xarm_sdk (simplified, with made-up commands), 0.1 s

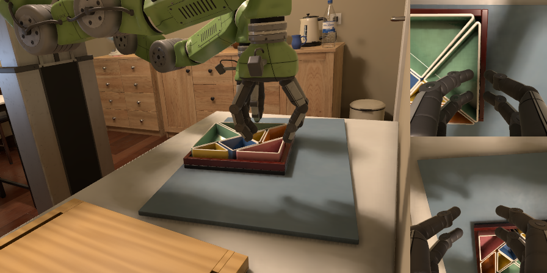R 670 -147 130, -1 0 -100, -99 -15 1, 50, tips 18 -33 146, 18 33 147, -18 33 147, -18 -33 147. L 526 110 75, -1 -4 -100, -17 98 -3, 14, tips 19 15 146, 18 -15 146, -18 -15 147, -18 15 147. Base. Camera 858 -658 318, -50 80 -33, 86 50 -9
right.set_servo_cartesian([670.0, -147.4, 130.4, 179.7, -0.1, -81.2])
right.set_gripper_position(337)
right.move_thumb(18.4, -33.2, 146.4)
right.move_index(18.4, 32.7, 146.8)
right.move_middle(-18.4, 32.9, 146.7)
right.move_ring(-18.4, -33.0, 146.8)
left.set_servo_cartesian([525.9, 110.3, 75.1, -178.1, -0.8, -170.2])
left.set_gripper_position(93)
left.move_thumb(18.6, 14.8, 146.5)
left.move_index(18.4, -15.0, 146.2)
left.move_middle(-18.4, -15.2, 146.7)
left.move_ring(-18.4, 14.8, 146.6)
base.move(0.0, 0.0, 0.0)

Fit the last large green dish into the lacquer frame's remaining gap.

right.set_servo_cartesian([669.9, -147.4, 130.5, 179.7, -0.1, -81.2])
right.move_thumb(18.4, -33.3, 146.4)
right.move_index(18.4, 32.8, 146.8)
right.move_middle(-18.4, 33.0, 146.6)
right.move_ring(-18.4, -33.1, 146.8)
left.set_servo_cartesian([523.5, 117.9, 107.3, -178.1, -0.8, -170.2])
left.set_gripper_position(181)
left.move_thumb(18.6, 23.8, 146.5)
left.move_index(18.4, -24.0, 146.2)
left.move_middle(-18.4, -23.2, 146.7)
left.move_ring(-18.4, 23.8, 146.6)
